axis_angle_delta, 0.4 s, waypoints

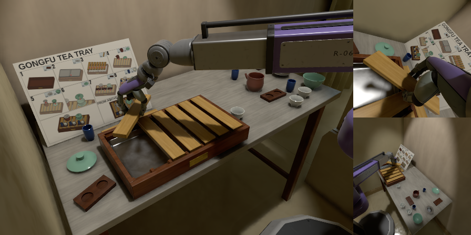R 677 403 119, 1 -1 -100, 80 59 0, 39, tips 15 17 122, 23 71 123, 6 71 123, -8 28 65, -17 31 56. Base. Camera 55 735 575, 62 -53 -58, -66 -75 -3

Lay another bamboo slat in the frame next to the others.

position: -5.8 2.2 0.1; rotation: 0.01 0.03 1.00 26.9; gripper: 2.4; thumb: 0.1 1.6 -0.3; index: -0.1 -0.9 -0.2; middle: 0.0 -0.9 -0.3; ring: 0.0 0.0 -0.1; little: 0.1 0.0 0.1
base: 0.0 0.0 0.0
